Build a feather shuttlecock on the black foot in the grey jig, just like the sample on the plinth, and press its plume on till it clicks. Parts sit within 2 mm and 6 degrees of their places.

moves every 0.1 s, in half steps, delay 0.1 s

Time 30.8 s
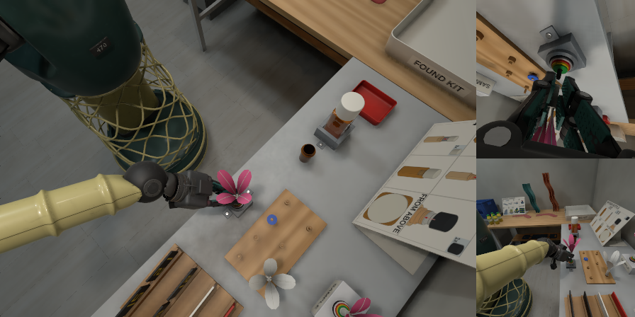C570 R481671284568573501499500600013e345574240

hold
hold
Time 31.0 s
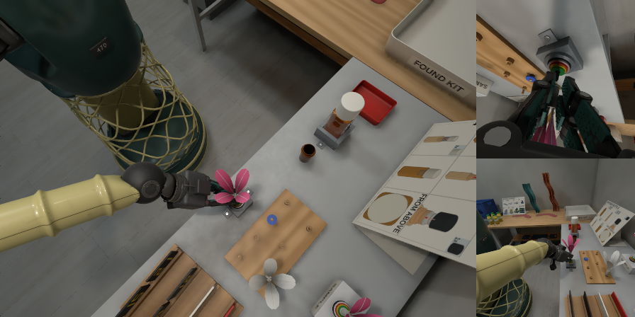C570 R481671285568573501499500600013e345573240

hold
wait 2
R502504500
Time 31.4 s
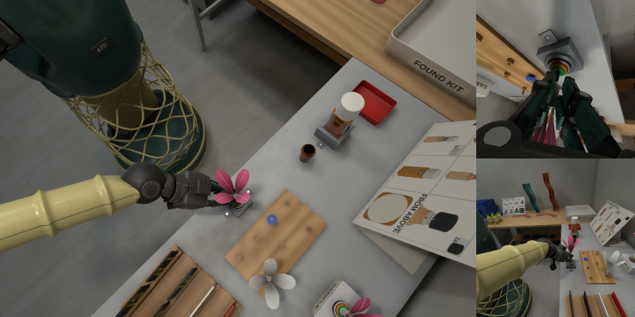C570 R481671284568573501499500600013e345573240

R502508499e499516496
R500512498e499516496
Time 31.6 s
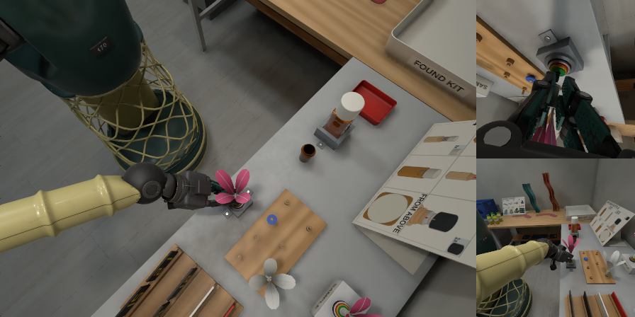C570 R481672284568573501499500600013e345575239

R500512498
R500510500
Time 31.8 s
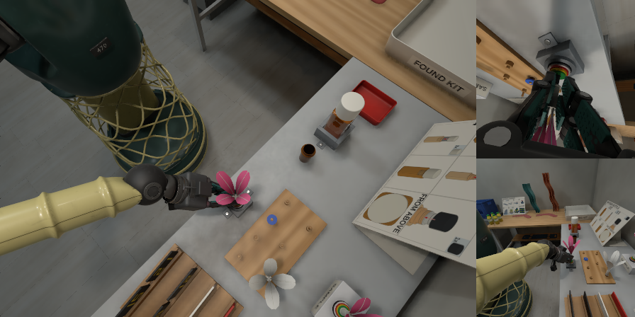C570 R481674284568573501499500600013e345576239

R500510502
R500510500
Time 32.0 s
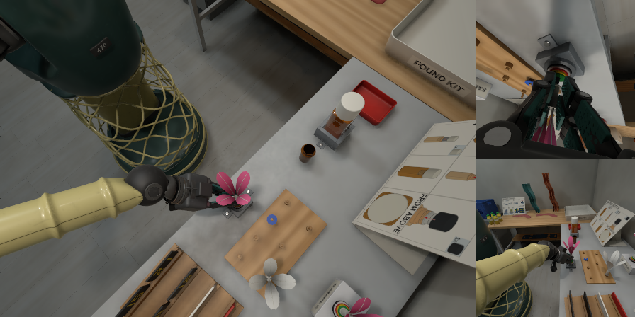C570 R481675284568573501499500600013e346577239

R500510500
R500510500
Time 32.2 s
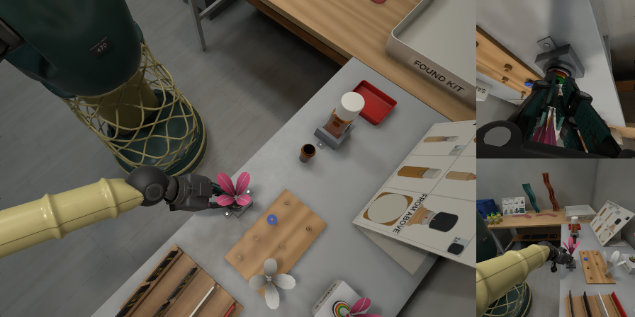C570 R481676284568573501498500600013e346578239

R500510500
hold
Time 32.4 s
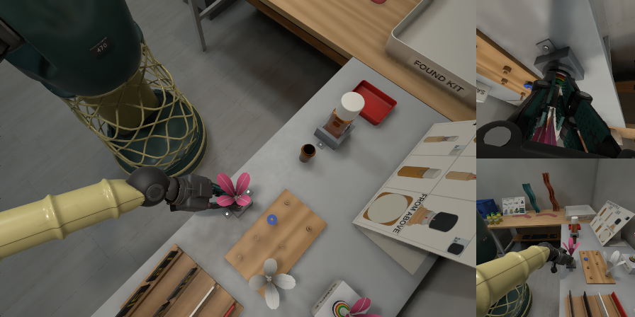C570 R481677284568573501498500600013e346578238

hold
hold
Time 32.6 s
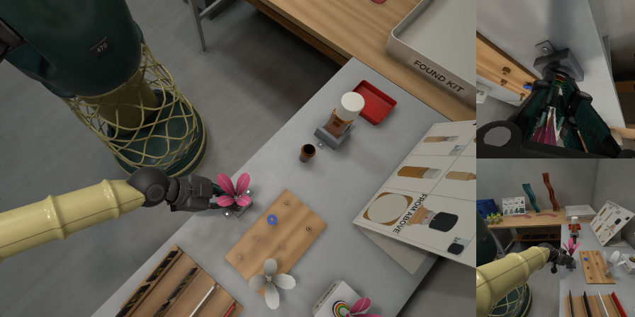C570 R481677284568573501498500600013e346579238

R502504500
R502508500
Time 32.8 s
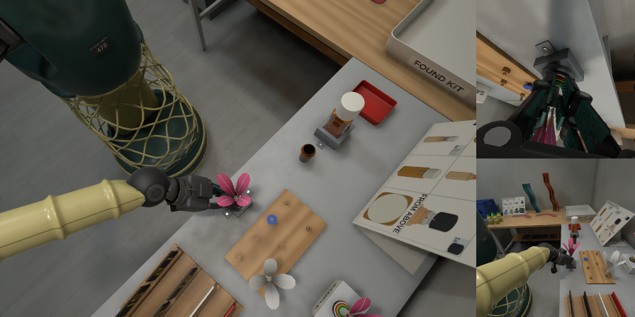C570 R481678284568573501498500600013e346579238

R502510500500500502500
R500514500
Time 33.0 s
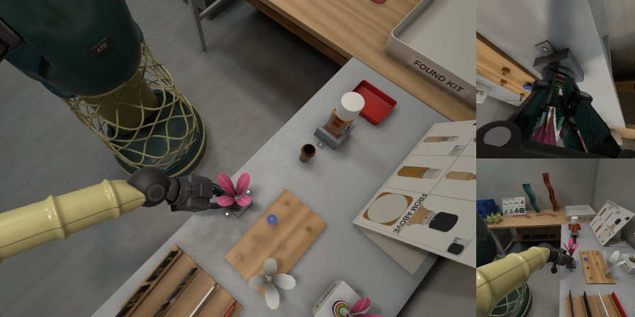C570 R481678284568573501498500600013e346579238

R502518500499500504500
R502520500
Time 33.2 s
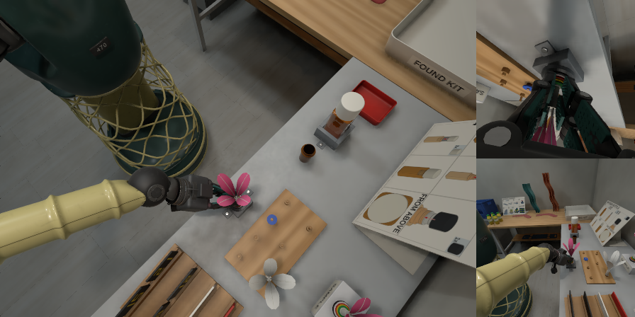C570 R481678284568573501498500600013e346579238

hold
R502520500501500506500
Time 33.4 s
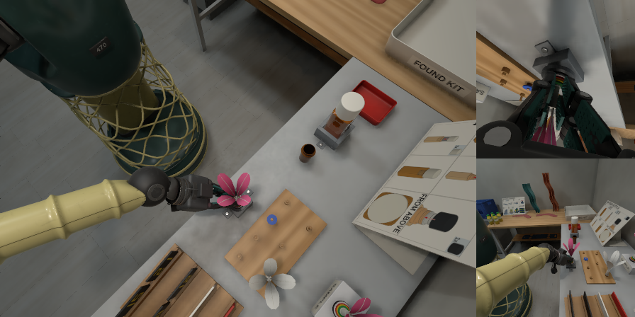C570 R481678284569573501498500600013e346580238

hold
hold
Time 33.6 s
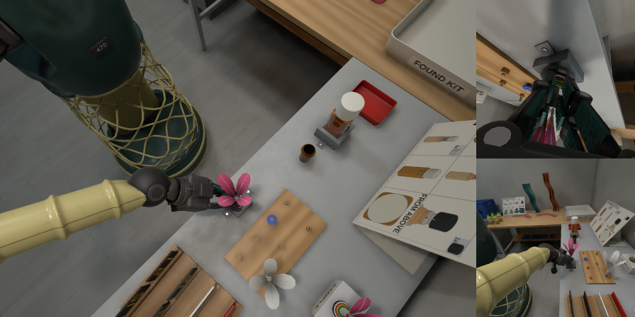C570 R481678284568573501498500600013e347579238

R500512500500500502500
R500506500e499506498
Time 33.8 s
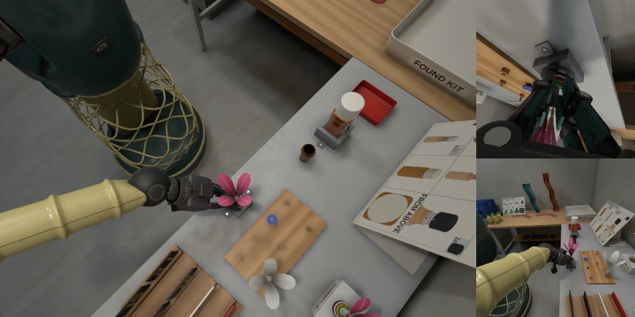C570 R481678284569573501498500600013e346579238

R500500500e500498500
R500494500500500500500e498492501
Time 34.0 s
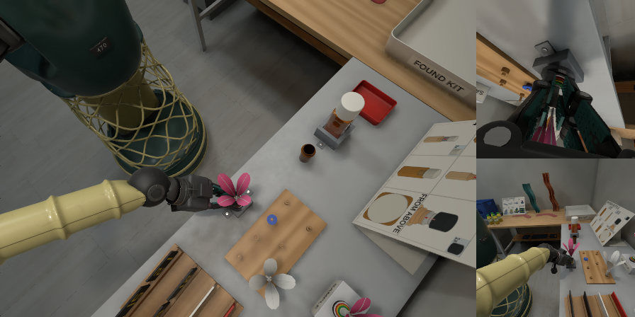C570 R481678284568573501498500600013e346580238

R500494500e498494501
Re498498500
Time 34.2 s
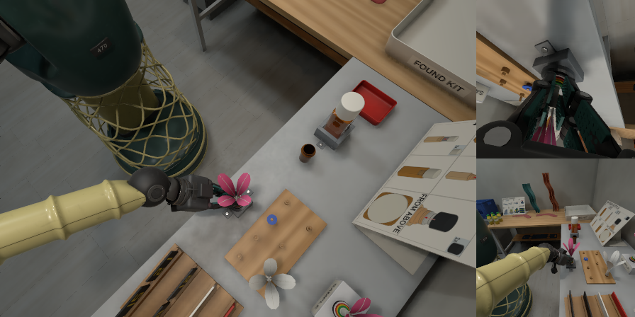C570 R481677284568573501498500600013e346579238

R500498500
hold
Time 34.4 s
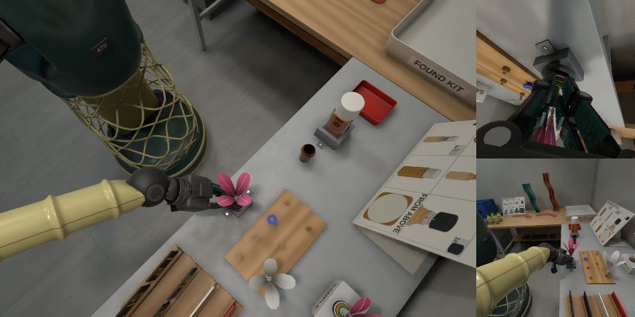C570 R481677284568573501498500600013e346579238

hold
R500502500
R500506500500502500521
hold
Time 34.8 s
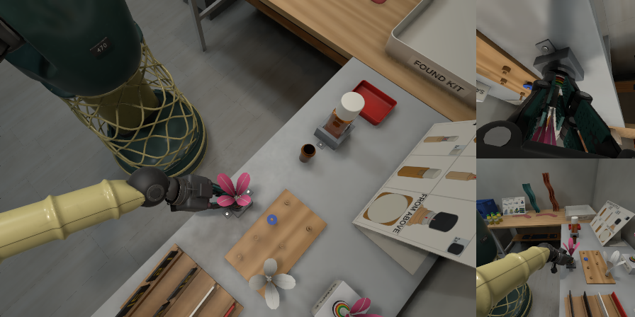C570 R481677284569573501498500600013e346580238

R500504500
hold
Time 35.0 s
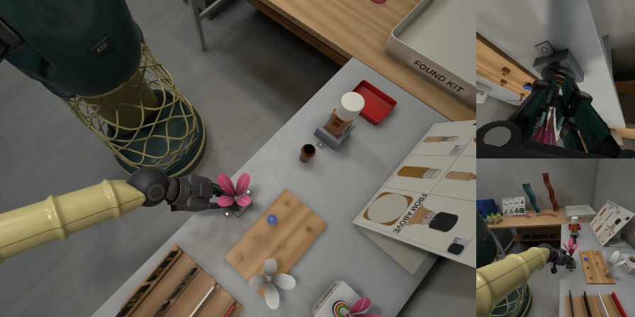C570 R481678284569573501499500600013e346580238

hold
hold
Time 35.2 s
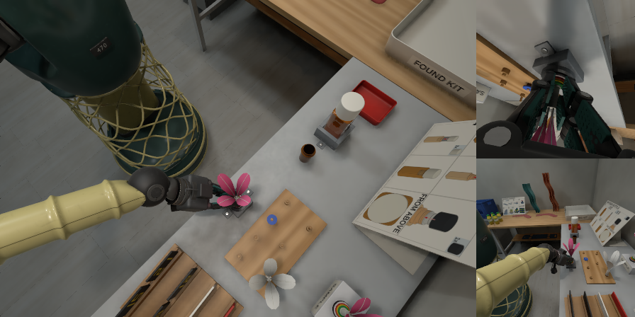C570 R481678284569573501499500600031e346580238

R498500501
R487496501
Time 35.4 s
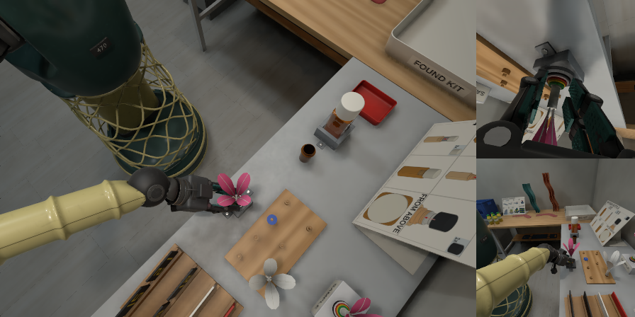C570 R481678284568573501499500600034e346580238

R473490500
R453476499e447486500
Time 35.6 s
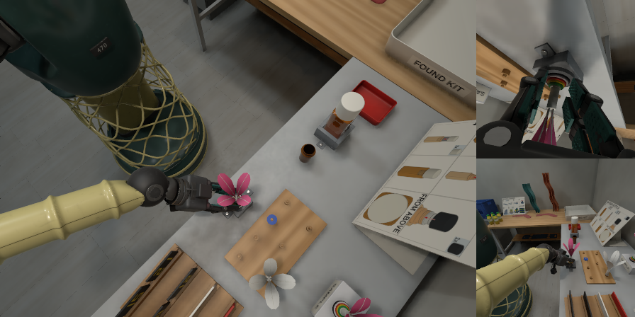C570 R479677284568573501499500600034e343579238

R434464499e425478503
R431454498e418470507
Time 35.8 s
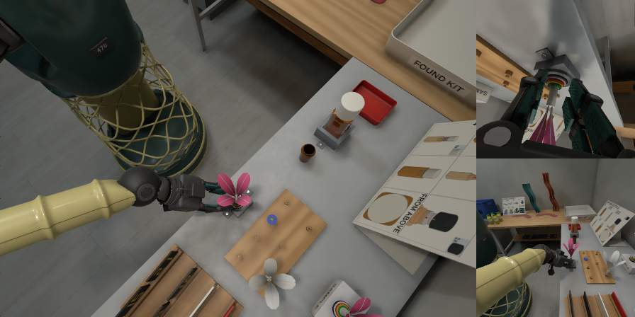C570 R473674284569573501499500600034e334577238

R436450499e423466513
R455460500e442472511
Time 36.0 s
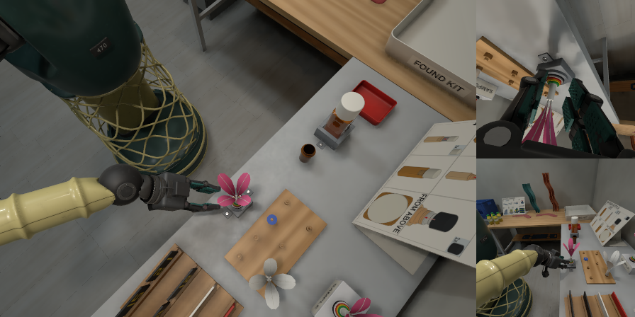C570 R465669284569573501499500600034e325574239

R473474500e465482508
R488490499e485490505
